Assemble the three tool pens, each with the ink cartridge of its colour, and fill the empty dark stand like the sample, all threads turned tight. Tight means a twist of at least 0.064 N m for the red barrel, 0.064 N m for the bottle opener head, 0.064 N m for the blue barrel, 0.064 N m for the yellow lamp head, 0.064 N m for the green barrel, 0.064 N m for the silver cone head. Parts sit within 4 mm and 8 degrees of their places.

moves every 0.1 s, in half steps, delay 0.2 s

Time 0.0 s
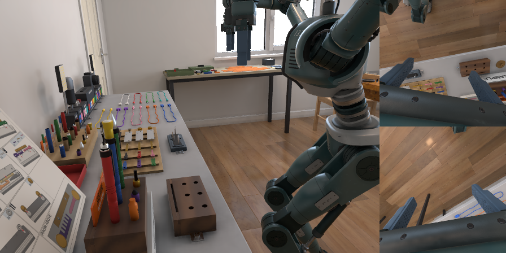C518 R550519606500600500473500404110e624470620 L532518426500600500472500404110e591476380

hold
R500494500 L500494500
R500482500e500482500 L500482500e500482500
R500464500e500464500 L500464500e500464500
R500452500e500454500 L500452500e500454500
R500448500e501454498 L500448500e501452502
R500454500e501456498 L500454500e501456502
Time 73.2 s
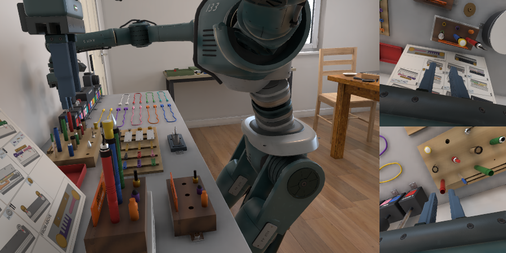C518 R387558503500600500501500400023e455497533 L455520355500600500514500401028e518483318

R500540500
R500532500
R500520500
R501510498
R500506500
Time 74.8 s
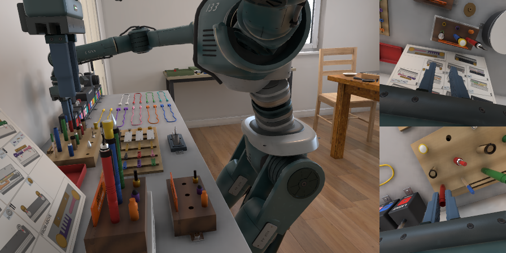C518 R387569503500600500501500400012e455502532 L455520355500600500514500401028e518483318

R506408495500474500500
R519408485500470500500
R535424475500470500500
R551464461501472498500
R559502455501472498500
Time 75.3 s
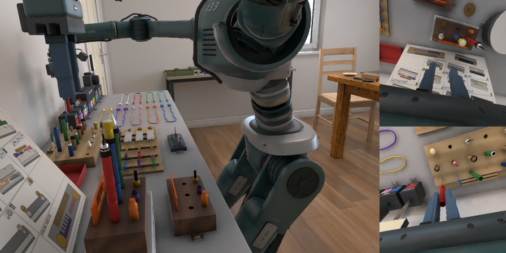C518 R390545500499600500522500402012e457490536 L455520355500600500514500401028e518483318

R543530467501476498500
R524540484498484499500
R508528494498492499500
R502510499
hold
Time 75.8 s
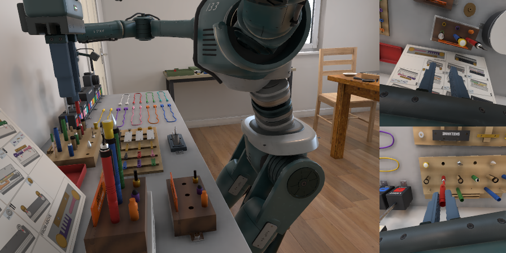C518 R400550492500600500539500408012e458492540 L455520355500600500514500401028e518483318

hold
R498516499
R499530498
R499538498
R500544500
R501546502
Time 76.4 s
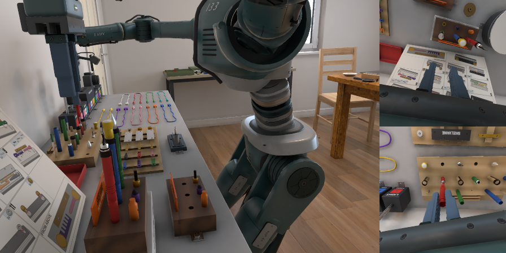C518 R400552492499600500539500408012e458493540 L455520355500600500514500401028e518483318

R503546503
R503550505
R503554505
R504556507
hold
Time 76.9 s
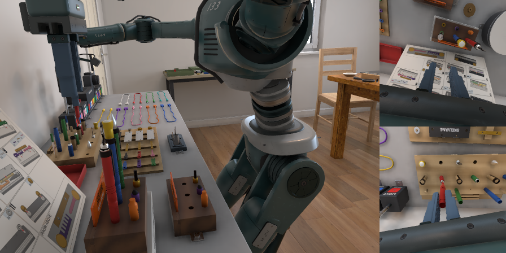C518 R399553491497600498539500408012e458494539 L456520354500600500514500401028e518483318

hold
hold
hold
R498504499498520499500
R500508500500544500500
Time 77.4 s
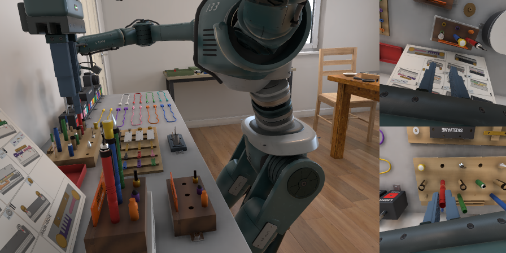C518 R400560492500600500539500408012e458496539 L456520355500600500514500401028e518483318

R501510498500574500500
R500510500500598500500
R500510500500612500500e498498499
R500510500500616500500e499496502
R500510500500616500500
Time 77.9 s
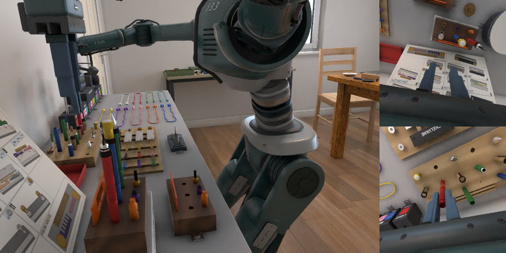C518 R400560492500600500490500401012e458497539 L456520355500600500514500401028e518483318

R500510500500616500500
R500510500502616501500
R500510500502616501500
R500510500500614500500
R502510501500616500500
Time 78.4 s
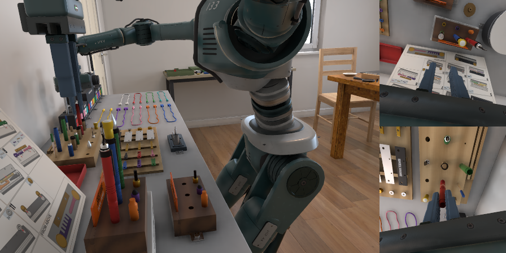C518 R400560492500600500408500461012e457496539 L456520355500600500514500401028e519482318

R502510501500616500500e500494500 Le502500501
R502510501500616500500
R500510500500616500500
R500510500500616500500
R500510500502616501500
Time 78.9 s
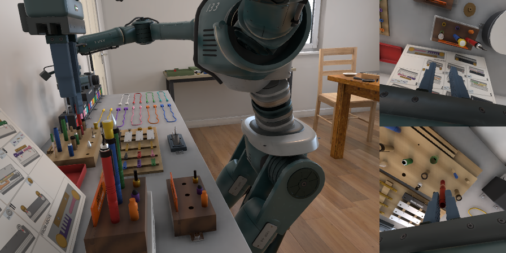C518 R400560492500600500421500561012e458495539 L456520355500600500514500401028e519482318

R500510500502614501500
R500510500500616500500
R502510501500616500500
R502510501500616500500
R500510500500616500500
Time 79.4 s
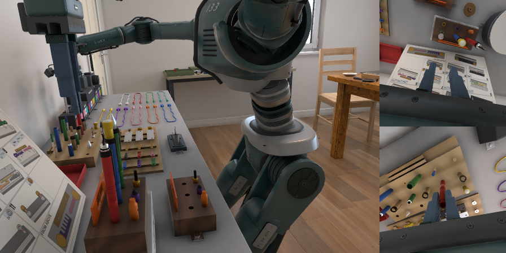C518 R400560492500600500514500599012e457494538 L456520355500600500514500401028e519482318

R500510500500616500500e499496498
R500510500500614500500e499494498
R502510501500616500500e500496500
R502510501500616500500
R502510501500616500500
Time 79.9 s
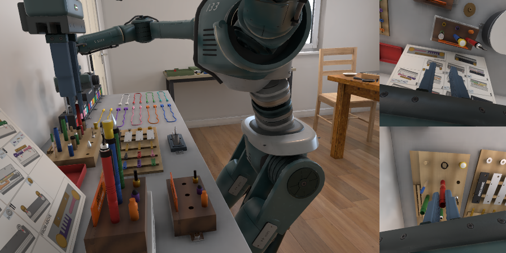C518 R400560492500600500597500526012e457492538 L456520355500600500514500401028e519482318

R500510500500608500500
R500510500500568500500
R500510500500526500500
hold
hold
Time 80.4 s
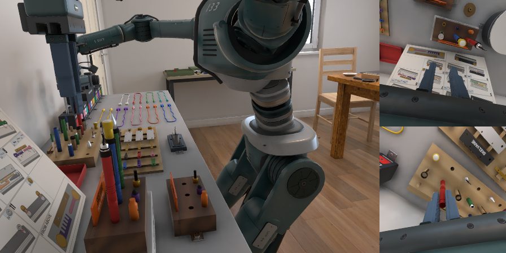C518 R400560492500600500585500447012e457492538 L456520355500600500514500401028e519482318

R500506500498500499510
R500500500498492499500
R500500500500450500500
R500500500500406500500
R500500500499386498500
